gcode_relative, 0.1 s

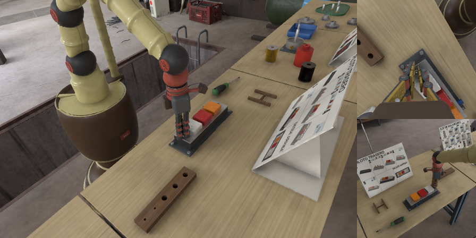R 617 -24 65, 0 0 -100, -82 58 0, 8. Base. Camera 1005 -461 628, -51 56 -65, 78 62 -8

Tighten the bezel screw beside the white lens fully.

G91 G1 X-0.5 Y0.4 Z-0.1 A0.0 B0.0 C-6.0 S0.0
